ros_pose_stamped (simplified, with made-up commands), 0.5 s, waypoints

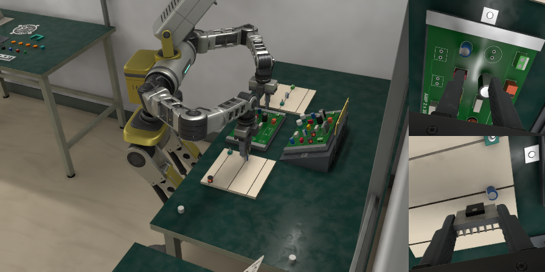R 377 -172 868, -1 0 -100, 20 98 0, 49. L 392 146 868, 0 0 -100, 98 -20 0, 31. Base. Camera 628 -1536 1936, -23 78 -59, 97 25 -5
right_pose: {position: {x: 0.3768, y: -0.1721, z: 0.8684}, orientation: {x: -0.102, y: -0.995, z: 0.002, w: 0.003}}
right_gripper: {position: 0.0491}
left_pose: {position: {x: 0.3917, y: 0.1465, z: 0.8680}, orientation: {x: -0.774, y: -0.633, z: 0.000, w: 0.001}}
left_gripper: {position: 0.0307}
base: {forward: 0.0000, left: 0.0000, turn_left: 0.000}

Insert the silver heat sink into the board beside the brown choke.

right_pose: {position: {x: 0.4208, y: -0.0075, z: 0.8610}, orientation: {x: -0.102, y: -0.995, z: 0.001, w: -0.003}}
right_gripper: {position: 0.0391}
left_pose: {position: {x: 0.4461, y: 0.2499, z: 0.8606}, orientation: {x: -0.773, y: -0.634, z: -0.001, w: 0.002}}
